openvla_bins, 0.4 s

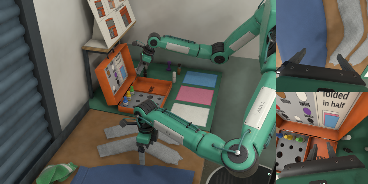R 4 -127 1769, -41 77 49, -5 -56 83, 33. L 36 243 1229, 3 83 56, 32 -54 78, 110. Base. Camera 999, -3 -83 -55

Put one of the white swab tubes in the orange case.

132 102 169 126 92 107 76 128 128 128 128 128 128 255 128 128 128
